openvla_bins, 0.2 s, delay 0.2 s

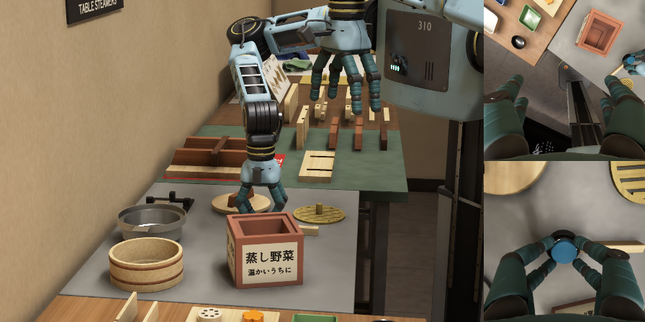R 42 121 1727, 1 96 27, 98 4 -20, 24, tips 19 -20 130, 19 20 131, -19 20 131, -19 -20 130. L 172 -105 1353, 1 96 27, -47 -24 85, 109, tips 19 62 131, 19 -63 131, -19 -63 131, -19 63 131. Base. Camera 1471, -1 -96 -27

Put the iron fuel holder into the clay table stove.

108 108 137 128 144 133 158 128 119 128 128 137 128 128 137 128 128 119 128 126 141 152 128 91 117 166 128 122 128 128 134 128 128 134 128 128 122 128 128 128 128
